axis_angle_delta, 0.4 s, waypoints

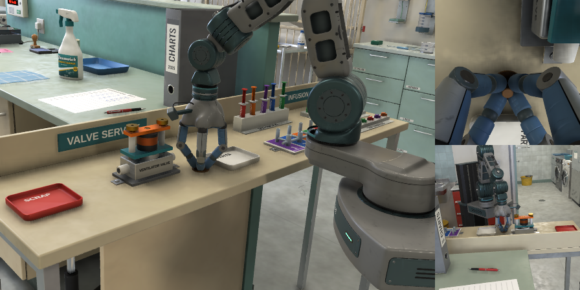R 458 -224 22, 0 0 -100, 0 -100 0, 11, tips 0 -15 157, 15 0 157, 0 15 157, -15 0 157. Base. Camera 437 852 439, -1 -94 -33, -100 -1 6

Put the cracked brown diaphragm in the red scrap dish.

position: 0.2 0.1 3.8; gripper: 0.0; thumb: 0.0 0.7 -0.3; index: -1.1 0.0 -0.6; middle: 0.0 -1.1 -0.6; ring: 1.1 0.0 -0.6
base: 0.0 0.0 0.0
